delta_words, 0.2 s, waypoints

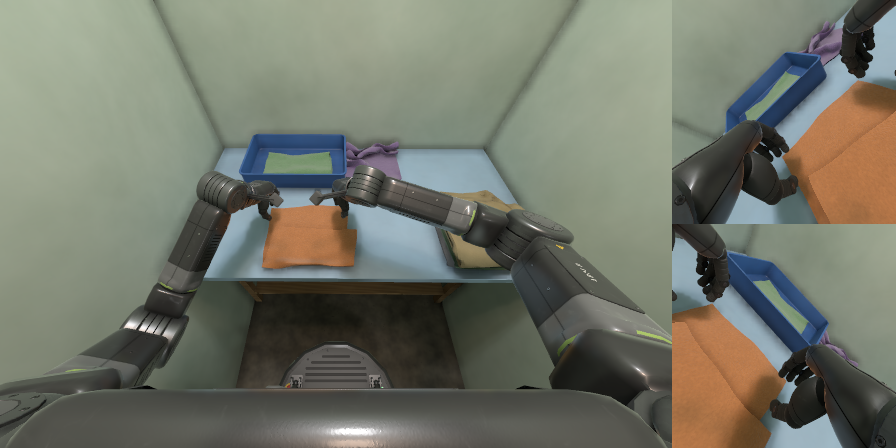R 15 516 438, -2 100 4, -27 -4 96, 35, tips 15 23 124, 21 73 125, 4 74 125, -13 74 122, -28 76 109. L -193 516 431, 1 100 5, -18 5 -98, 37, tips 15 -23 124, 21 -75 125, 4 -76 125, -13 -74 122, -27 -76 109. Base. Head 0 52. Camera 592, 0 81 59, 100 0 0

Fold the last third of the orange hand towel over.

R left 1 down 23 away 23 tipnear 1 tipright 1 close 1t500499500i500499500m500499500r500501500l500499500 L left 2 down 23 away 22 tipnear 2 close 2t500497500i500503499m500500500r500500500l500499500 B500500500
